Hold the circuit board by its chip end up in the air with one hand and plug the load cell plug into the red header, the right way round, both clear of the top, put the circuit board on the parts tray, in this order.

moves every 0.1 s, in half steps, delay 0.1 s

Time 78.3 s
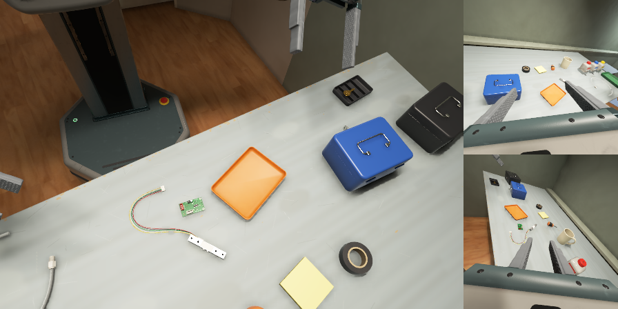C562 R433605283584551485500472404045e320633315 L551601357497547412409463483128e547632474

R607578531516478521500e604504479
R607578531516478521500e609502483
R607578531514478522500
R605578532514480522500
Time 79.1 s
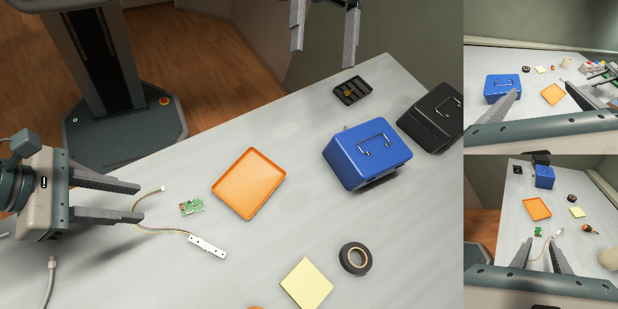C562 R469632293569571516529493404045e355632309 L551601357497547412409463483128e547632474

R571570522507490513500e578504514
R554566519504494507500
R536556515
R523540511
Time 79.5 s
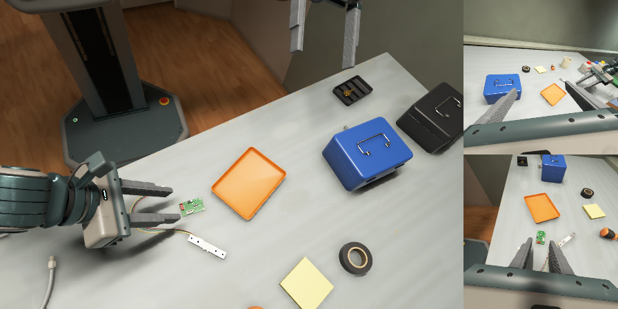C562 R481644296563574524535500406045e369631311 L551601357497547412409463483128e547632474

R511524505
hold
hold
R499498501
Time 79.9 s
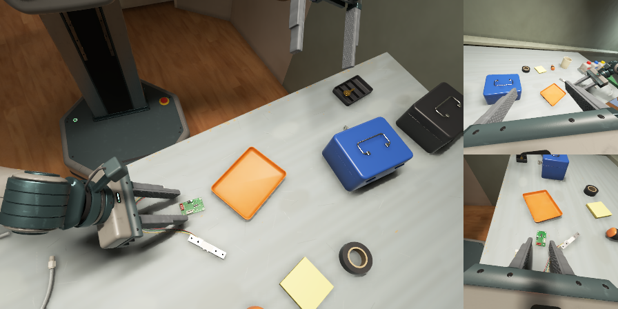C562 R484649297563574523535500406045e371634313 L551601357497547412409463483128e547632474

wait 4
R496496501
hold
R496496501
hold
hold
R503504503 L497498503500500500460
R507510504 L497496503500500500460
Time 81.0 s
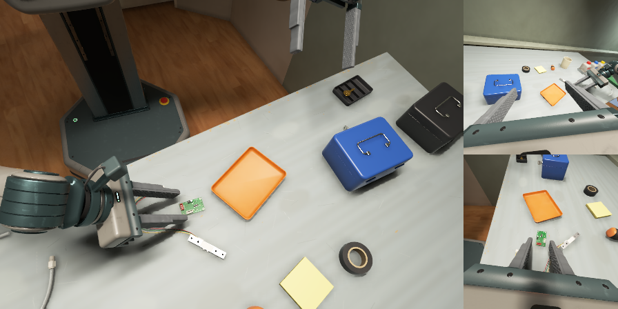C562 R484649297563574523535500406045e371634313 L551601357497547412409463483128e547632474

R513518507 L497498503500500500460
R514522508 L497498500500500500460
R513518507 L497498500500500500460
R509512506 L497498500499500499470
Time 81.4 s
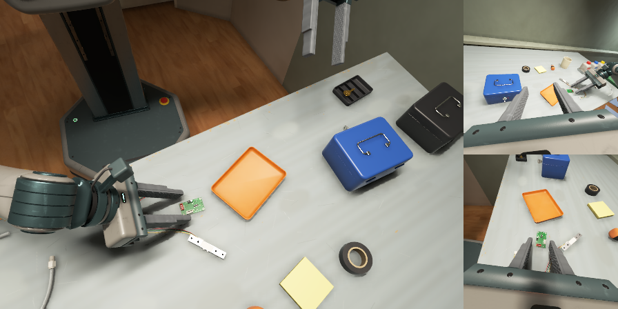C562 R486651298563574523535500406045e372635314 L551601357497547412409463483052e547632474

L493500499497504497500
R501500501500502500460 L486504495494508494500
R499498501500502500460 L474512489490516490500
R499498501500500500467 L464520482483524486500
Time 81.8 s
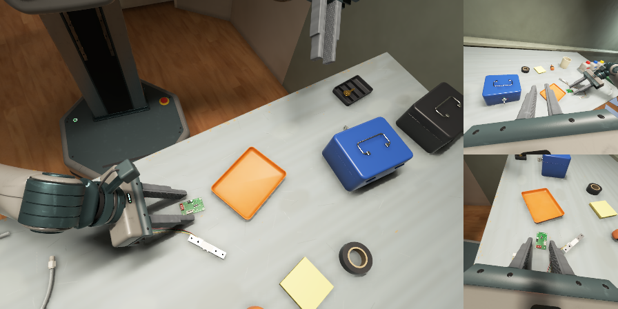C562 R487653298563574523535500406033e373635315 L550601357496546411408464485022e547633473

L456528477480530483500
L453530474476534482500
R499490501 L450532474477534481500
R499480501 L449532475474536481500
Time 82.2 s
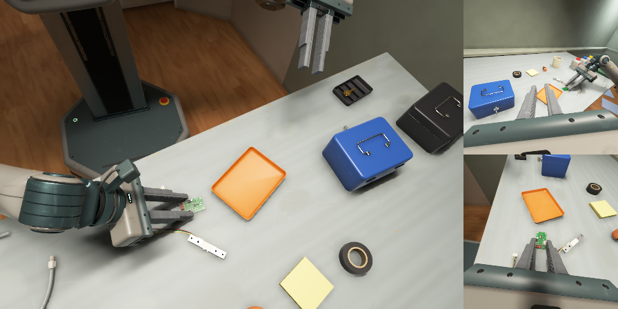C562 R487653298563574523535500406029e373635315 L544606353486537408404471503022e540642472

R497466506506502503500 L449532475476536479500
R497460509510502507500 L449532475474536481500
R496460516520502514500 L449532475477534481500
R496466521526502519500 L447532477477534481500
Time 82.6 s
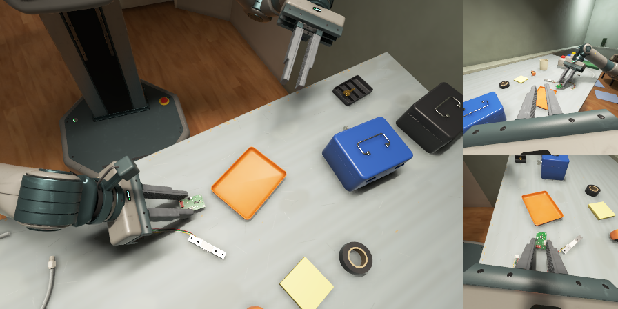C562 R487649299562575524534503406029e374633313 L536611349470527408405484526022e533650469

R496472527533504524500 L447534477477536481500
R498476528536504526500e554464496 L449534478476536479500
R496478530537506528500 L449534478476536479500
R496478530537504528500 L449536478476536479500
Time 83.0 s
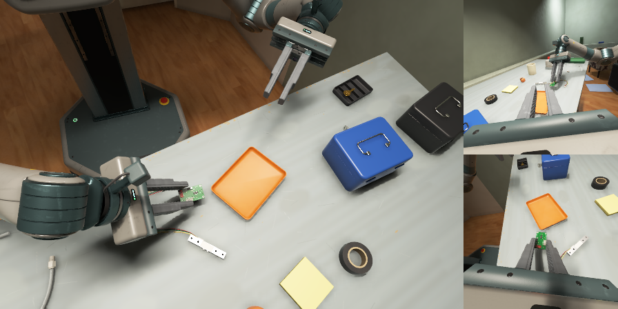C562 R487644303553576536531523408029e380627311 L528617345455518413411499546022e528656464

R495478531537504528500 L450536479477536481500
R498476531537504528500e544454495 L449536481477536481500
R498478531537506528500e537450491 L449536481477536481500
R498476531537506528500e532446490 L449536481477534481500
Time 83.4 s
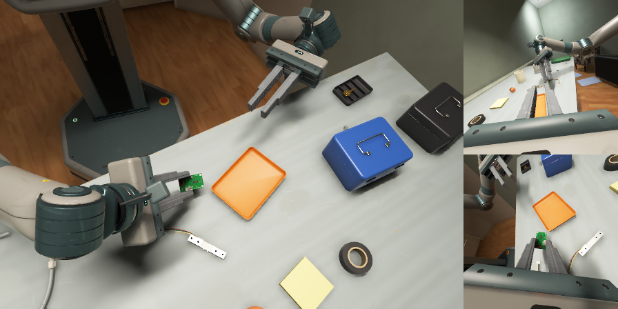C562 R487641308542574552523547415029e388621311 L520624341439513422423517562022e525661456

R496476530537506528500e531448491 L449534478477532481500
R495476528537504528500e531448494 L446532475480530483500
R498474528537504528500e537448497 L443526467486522486500
R498474528537504528500e538452501 L440520461490514490500
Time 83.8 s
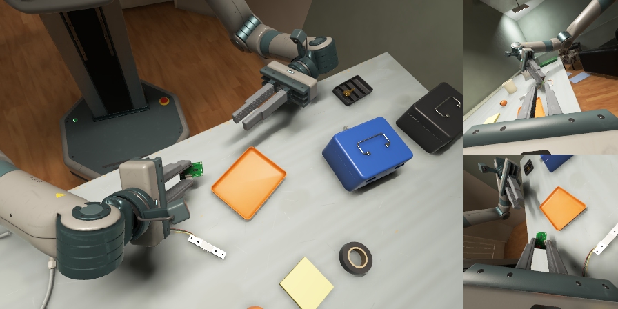C562 R487638312532567566511567427029e393613309 L511630337427510433439533572022e523663447

R498474528536506526500e535460504 L437514456
R498474525533506524500e533468507 L439510457
R497478520526504519500e531476511 L449504464500502500500
R497484514519502512500e523482508 L463502472
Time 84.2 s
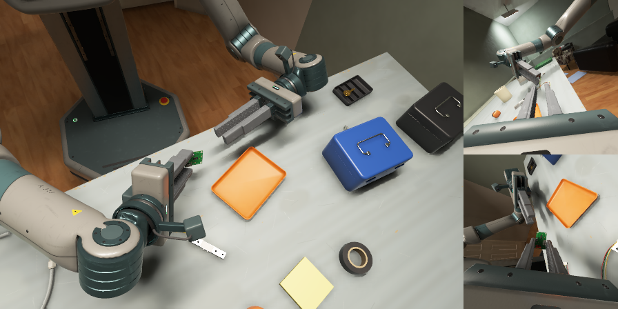C562 R487634317525556579497582442029e398606309 L502633330423510437445539574022e520665440

R499492510510502507500 L479500485
hold
R497496503
hold
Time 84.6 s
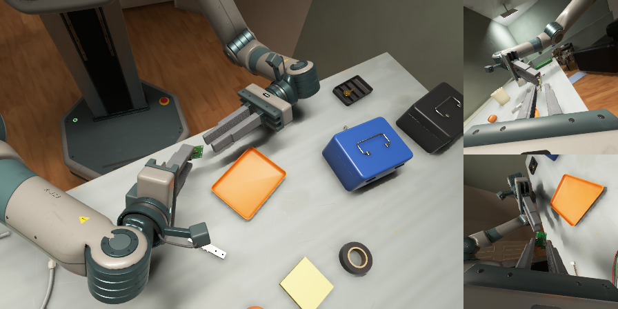C562 R487632319523551583491586449029e401604310 L497634326422510438445538575022e518666437

L499498501
hold
R497498503
hold
L497496503
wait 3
L490498496
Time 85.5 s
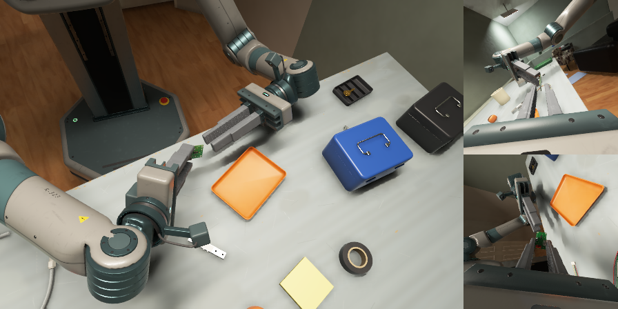C562 R487632319523551583491586449029e400604310 L497634327422510438445538575022e518666437

L483500489501500499500
L470502479501502499500
L463504472503504497500
L461504471
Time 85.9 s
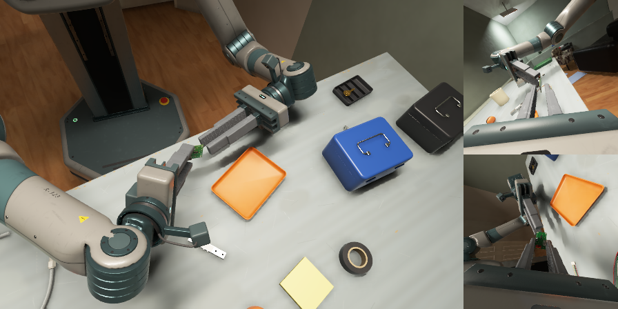C562 R487632319523551583491586449029e400604310 L494634324422511438446538575022e518666436

L466504475
L474502483
L483500492
L490500496
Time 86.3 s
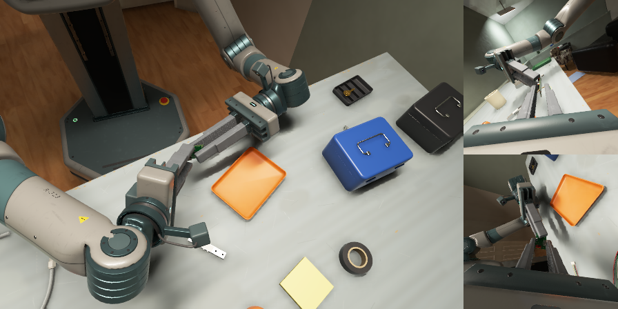C562 R487632319523551583491586449029e400604310 L489635320421512439447538576022e517667432

hold
L497498500
hold
L499498501500500500478
hold
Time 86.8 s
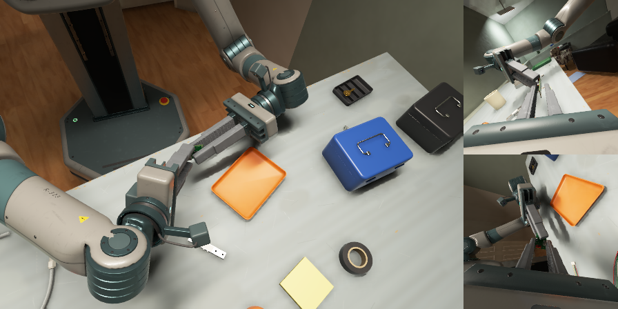C562 R487632319523551583491586449029e400604310 L488635320421512439447538576022e516667431

hold
hold
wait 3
R496496501500498500500
hold
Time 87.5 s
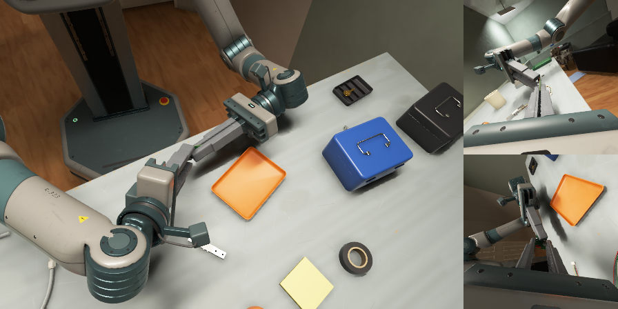C562 R487632319523551583491586449029e400604310 L488635320421512439447538576003e516667431

hold
hold
R496498501500500500513
hold
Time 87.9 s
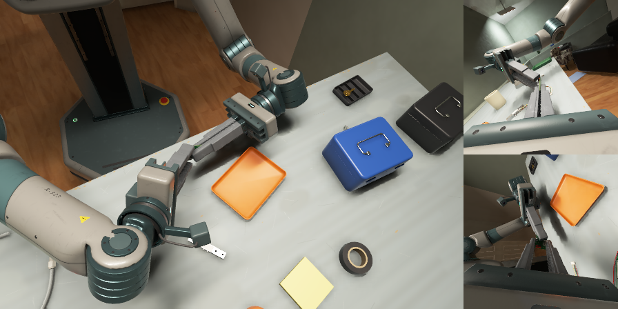C562 R487632319522551583491586449029e401604310 L488635320422512439447538576003e516667431

hold
hold
R499496501
R496492493
R493486485
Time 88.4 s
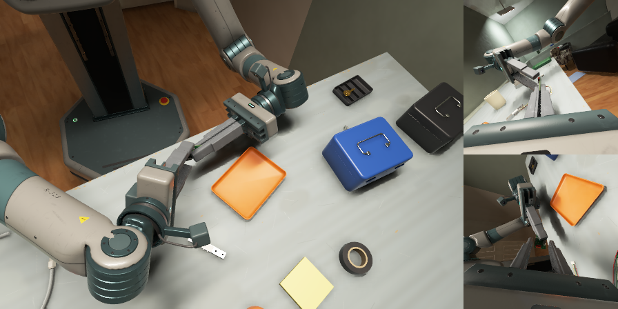C562 R487632318522551583491586449042e401604310 L488635320421512439447538576003e516667431

R488478469499502501500
R485474461499504504500
R484476462497510514500
R485484472495516523500
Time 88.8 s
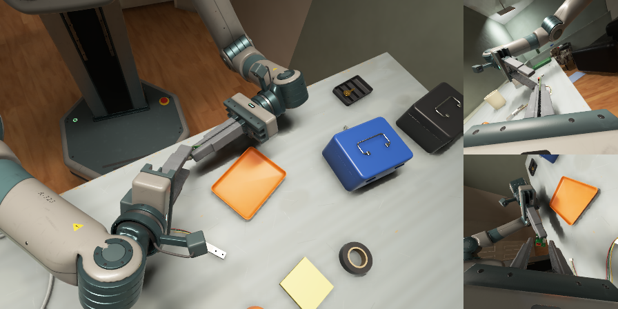C562 R486629314523551583490586449042e402600309 L488635320421512439447538576003e516667431

R487494485492522531500
R487502493491526535478
R489506497491528538500
R489506500491530538500
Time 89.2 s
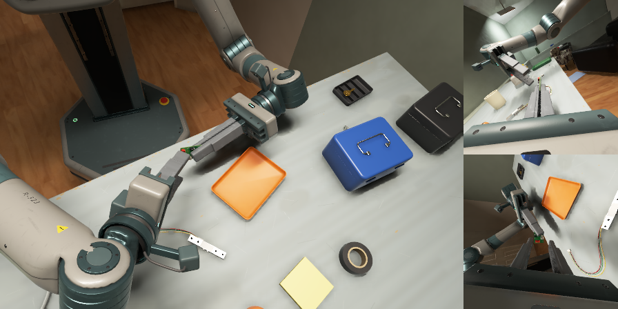C562 R484628310523558578472581449033e399597307 L488635320421512439447538576003e516667431

R490506502491530538500
R487506502491528538500
R489506500492528540500
R489506500491528541500
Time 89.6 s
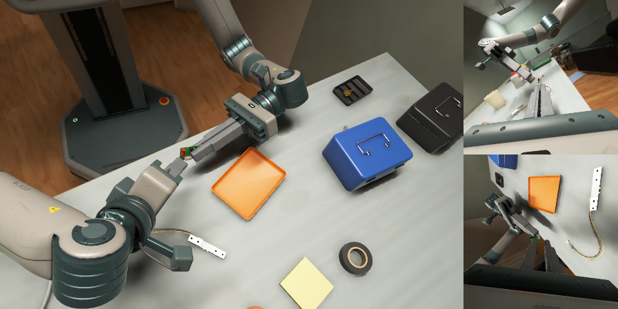C562 R482629310522567571446569452020e395596305 L488635320421512439447538576003e516667431

R489506500491530541500
R486506500489530540500
R486506500489532537500
R487506499489532534500
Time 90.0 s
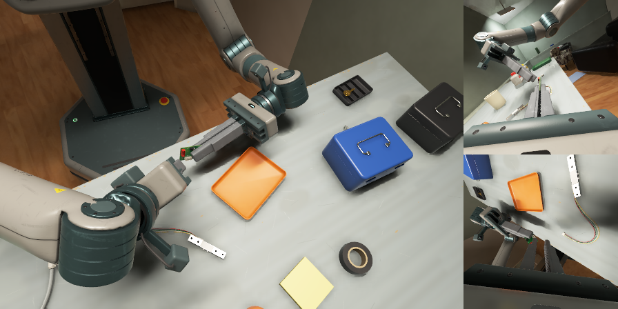C562 R481631310516575564424551460020e395593304 L488635320421512439447538576003e516667431

R489506500488534533500
R490506502488536530500
R490506502486538528500
R490508502485540527500
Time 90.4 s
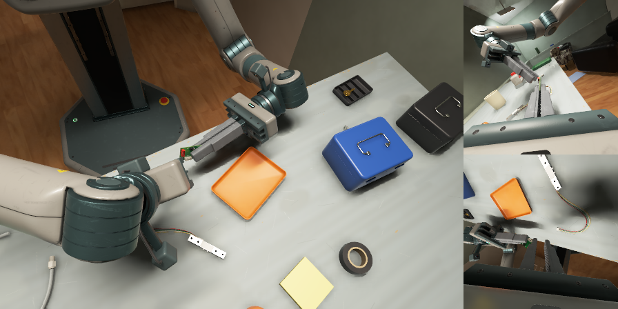C562 R479632309512582556409532473020e393591303 L488635320421512439447538576003e516667431

R490506499485540527500
R489506500485540527500
R490506499485540527500
R489506500485540527500
